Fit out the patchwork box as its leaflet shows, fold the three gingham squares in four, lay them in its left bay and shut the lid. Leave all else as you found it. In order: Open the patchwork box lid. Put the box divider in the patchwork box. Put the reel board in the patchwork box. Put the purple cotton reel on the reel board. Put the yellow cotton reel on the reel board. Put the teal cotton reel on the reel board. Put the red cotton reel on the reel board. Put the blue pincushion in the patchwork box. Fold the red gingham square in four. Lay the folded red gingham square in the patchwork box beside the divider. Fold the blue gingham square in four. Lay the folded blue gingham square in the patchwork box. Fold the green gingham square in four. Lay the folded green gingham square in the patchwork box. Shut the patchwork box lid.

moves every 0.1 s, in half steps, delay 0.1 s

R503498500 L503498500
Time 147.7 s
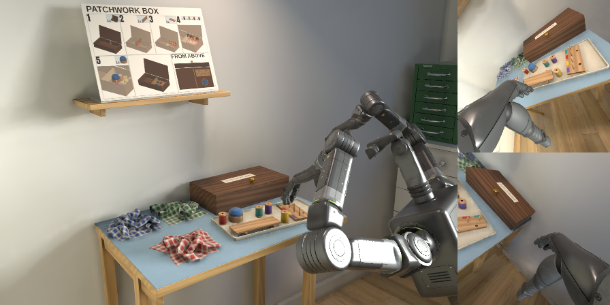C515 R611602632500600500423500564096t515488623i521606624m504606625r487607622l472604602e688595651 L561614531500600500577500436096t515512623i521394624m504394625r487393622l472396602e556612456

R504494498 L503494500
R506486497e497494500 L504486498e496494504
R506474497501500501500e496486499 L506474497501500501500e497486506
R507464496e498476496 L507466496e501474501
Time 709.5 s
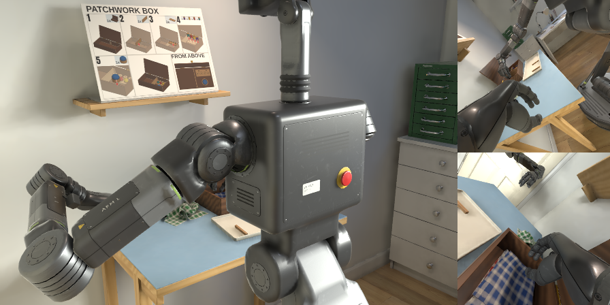C515 R492630613463592490428464441023t515528625i523565625m506565626r490540566l478539559e576581580 L428617494519597515423524441020t515471624i524436625m506435625r490460566l478461559e429591407

R507468484501500493500
R506468481501500493500
R509468478500500494500
R509470478500502494500
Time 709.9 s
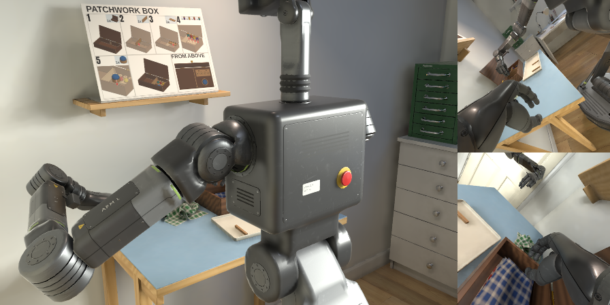C515 R493623610468594491426469441023t515528625i523565625m506565626r490540566l478539559e581579581 L428617494519597515423524441020t515471624i524436625m506435625r490460566l478461559e429591407

R509474478500502494500
R508482483501500496500
R505488489
R503494494
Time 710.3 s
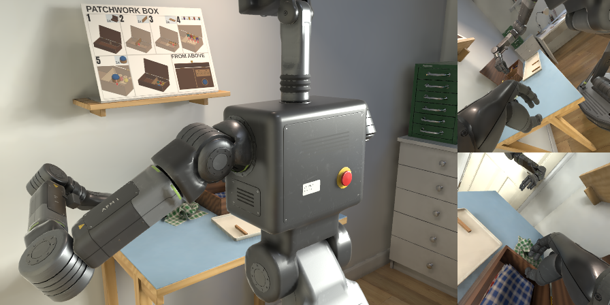C515 R495619606471595492424472441023t515528625i523565625m506565626r490540566l478539559e586577582 L428617494519597515423524441020t515471624i524436625m506435625r490460566l478461559e429591407

R501496499500500500500
hold
hold
L503498503t500495500i500504500m500505500
L506500508
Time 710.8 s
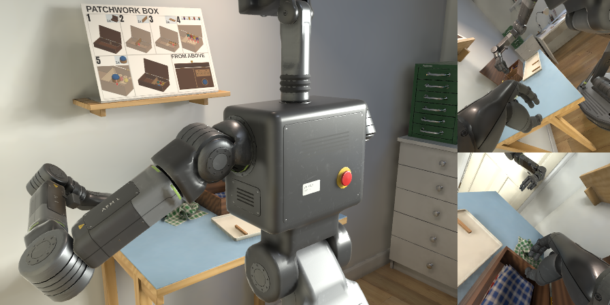C515 R495618606471596492424472441023t515528625i523565625m506565626r490540566l478539559e586576582 L428617494519597515423524441020t515471624i524436625m506435625r490460566l478461559e429591407

L509502517501500499500t500495500i500505500m500505500
L512504525t500495500i500505500m500505500
L514506535501500499500t500496500i500505500m500505500
L518508545503500497500t500496500i500505500m500505500
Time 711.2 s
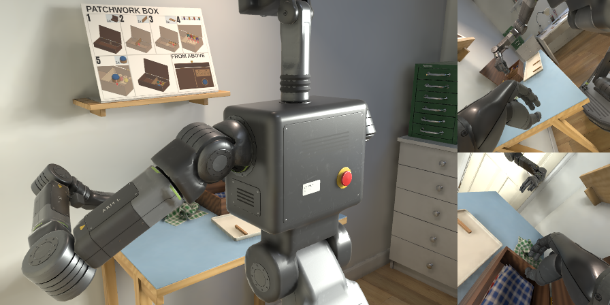C515 R495618606471596492424472441023t515528625i523565625m506565626r490540566l478539559e586576582 L430618498519597515423525441007t515464624i524442625m506442625r490460566l478461559e428592410

L520510552503500497500t500495500i500505500m500505500e503532549
L523512557503502497500i500505500m500505500
L523512560504502496500t500498500i499502500m500501500
L522512559t500494498i499504499m500504498r500500499
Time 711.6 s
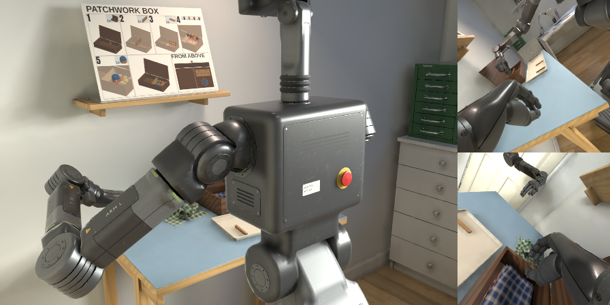C515 R495619606471596492424472441023t515528625i523565625m506565626r490540566l478539559e586577582 L434621510522596517423528442000t515459625i524448626m506448626r490460566l478461559e429598420

L522512559503500497500t501488496i498506498m499506497r500500497l501500498
L522512559504500496500t502483493i498509497m499509496
L522512559504502496500t501491497i499504498m499504498r500500497l501499497
L522514559503502497500t500497499i500502499m500501499r500500497
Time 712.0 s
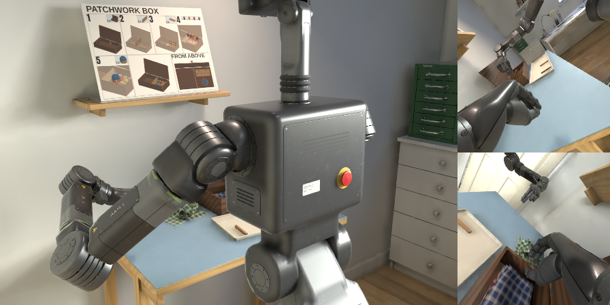C515 R495619606471595492424472441023t515528625i523565625m506565626r490540566l478539559e586576582 L438623521525595518424531443000t515457624i524449625m506450625r490460564l479461558e430603431

L520512560503500497500r500500497l500500498
L519512559503500497500l500500498
L519512559504500496500r500499498
L519514559506500497500r500499499
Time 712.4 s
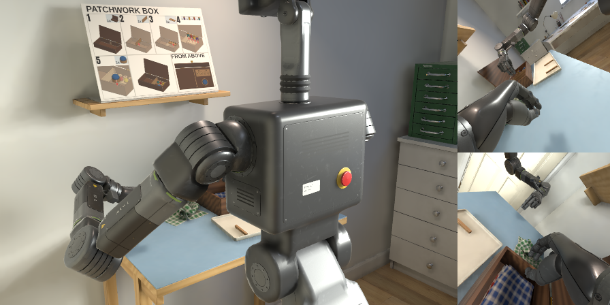C515 R495619606471595492424472441023t515528625i523565625m506565626r490540566l478539559e587577582 L442627536528594520424534444000t515457624i524449625m506449625r490460561l479460555e431605443

L519514559504500498500
L519512559503502497500
L517512557504500496500l500500501
L518514560504500496500
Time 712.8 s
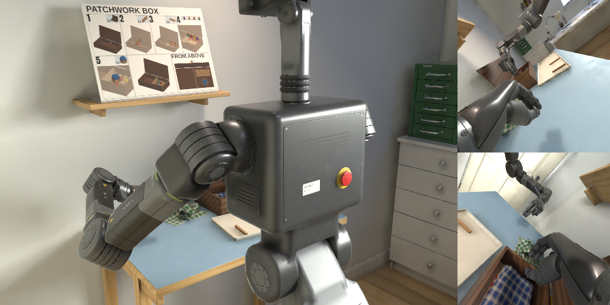C515 R495619606471595492424472441023t515528625i523565625m506565626r490540566l478539559e587577582 L446630549531593522425538446000t515457624i524449625m506449625r490459560l479460554e434606455

L518514560504500496500r499499501
L518514560504500496500e526496560
L516514559504498496500e527494561
L513514559504498496500
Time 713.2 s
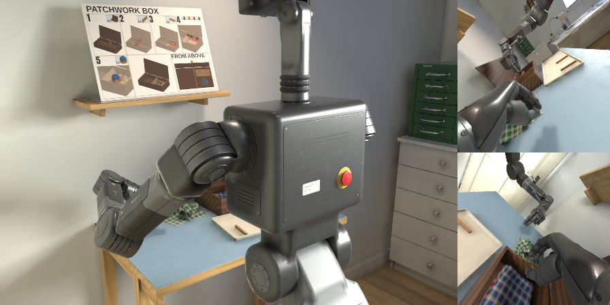C515 R495619606471595492424472441023t515528625i523565625m506565626r490540566l478539559e587576582 L450634562535591524426542447000t515457624i524449625m506449625r490459561l478460555e439605467

L512512555504500496500
L511512546
L508508538504500498500
L507506528
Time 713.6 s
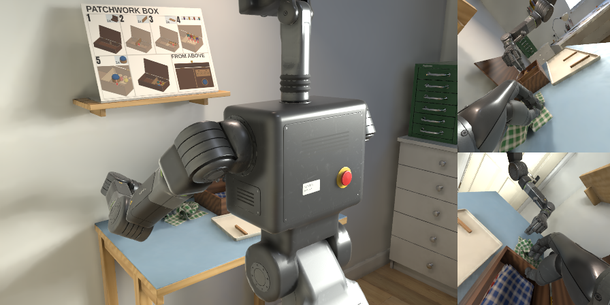C515 R495619606471595492424472441023t515528625i523565625m506565626r490540566l478539559e587576582 L452637574537589526428545448000t515457624i524449625m506449625r490458561l478460555e443602480

L505502518
L503500511501500499500
hold
hold
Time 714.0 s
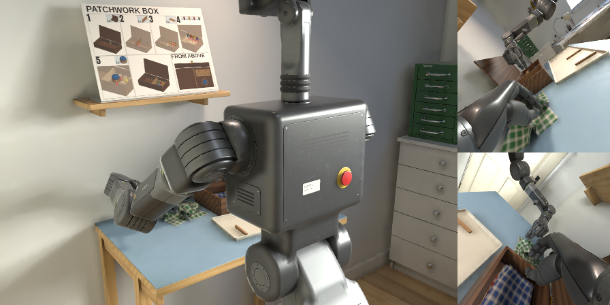C515 R495619606471595492424472441023t515528625i523565625m506565626r490540566l478539559e587576582 L453638578538589527428546448000t515457624i524449625m506449625r490458561l478460555e445599485

hold
hold
hold
L500498494
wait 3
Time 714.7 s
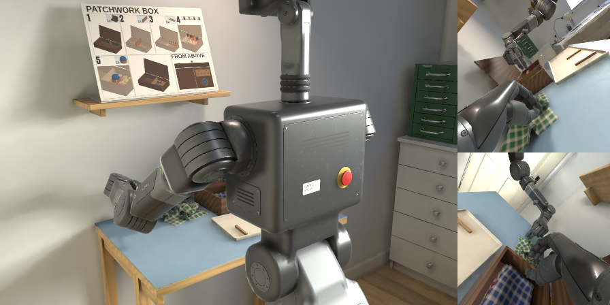C515 R495619606471595492424472441023t515528625i523565625m506565626r490540566l478539559e587576582 L453638578538588527428547448000t515457624i524449625m506449625r490458561l478460555e445599485

L499500499
L497504500
L496508502
L496512502
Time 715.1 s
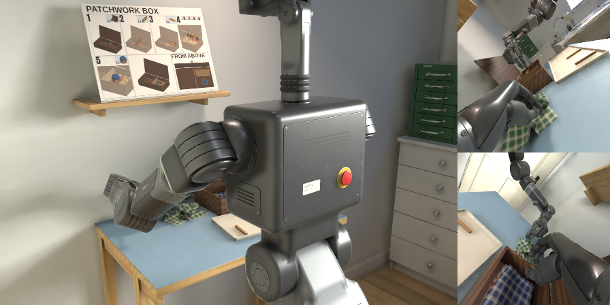C515 R495619606471595492424472441023t515528625i523565625m506565626r490540566l478539559e587576582 L452638578538588527428547448000t515457624i524449625m506449625r490458561l478460555e445599486

L496512502
L496514502
L497514500
L500514500
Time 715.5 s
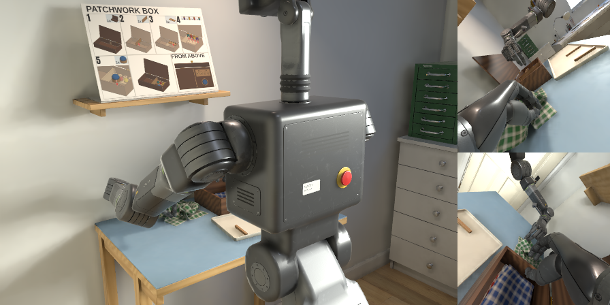C515 R495619606471595492424472441023t515528625i523565625m506565626r490540566l478539559e587576582 L452642579538588527428547448000t515457624i524449625m506449625r490458561l478460555e446597488

L501514499
L500514497
L498510496
L500506497
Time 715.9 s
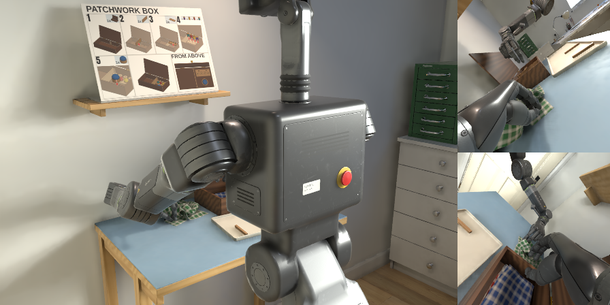C515 R495619606471595492424472441023t515528625i523565625m506565626r490540566l478539559e587576582 L452646579538588527428547448000t515457624i524449625m506449625r490458561l478460555e447596490

L500504494t500494498i499503499m500503499
R500498497 L500502494t501489496i498506498m499507498r500500499l500500499
L498502490t502485494i497509497m499509496r500500497l500499498
L497500486r500499497l501499498
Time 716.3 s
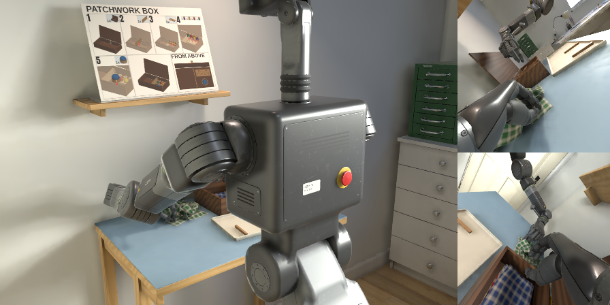C515 R495619606471595492424472441023t515528625i523565625m506565626r490540566l478539559e587576582 L451646579538588527428547449000t515455623i524449625m506450625r490459560l478460555e447596490

L495500482r500499497l501499498
L494500478r500499498l500499498
L494500475r500499498
L491500472
